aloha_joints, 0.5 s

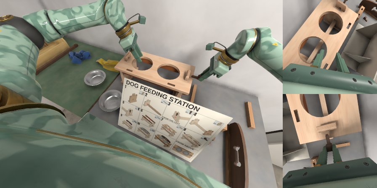R joints 86 25 -79 70 -120 100 -78, 575 -112 196, -1 26 -97, 100 2 -1, 17. L joints 94 59 -84 103 -100 82 -52, 504 221 262, 14 -45 -88, -94 -33 2, 38. Torso joints 351. Base. Camera 124 30 573, 48 23 -84, 43 -90 0
[1.636, 1.022, -1.462, 1.792, -1.748, 1.438, -0.904, 0.34, 1.510, 0.431, -1.379, 1.222, -2.101, 1.754, -1.362, 0.15, 0.351, 0.000, 0.000, 0.000]

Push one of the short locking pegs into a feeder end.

[1.636, 1.022, -1.462, 1.792, -1.748, 1.438, -0.904, 0.34, 1.492, 0.418, -1.376, 1.213, -2.109, 1.728, -1.343, 0.01, 0.351, 0.000, 0.000, 0.000]
